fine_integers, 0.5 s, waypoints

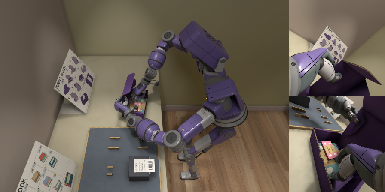R 478 -127 878, 1 0 -100, 83 56 1, 37, tips 14 22 123, 20 73 124, 4 74 124, -13 77 122. L 589 -29 1011, -5 -99 -14, -100 6 -6, 3, tips 15 -29 123, 18 -47 124, 4 -47 124, -12 -47 120. Base. Camera 447 903 2048, 0 -67 -74, -100 -1 1
47788,-12710,87823,14678,27739,105,3734,1441,2150,12294,2047,7341,12434,396,7427,12448,-1256,7726,12152,58927,-2871,101098,12387,-13792,11482,308,1513,-2884,12331,1805,-4660,12397,382,-4723,12411,-1190,-4737,12038,0,0,0

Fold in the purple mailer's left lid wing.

45820,-12417,94815,14962,27574,82,4649,1451,1570,12465,2148,7762,12536,396,7749,12550,-1256,7826,12152,59032,-2957,100878,12419,-13789,11448,0,1520,-4690,11810,2009,-3732,11997,482,-4123,12211,-1132,-4417,11872,-1,2,0
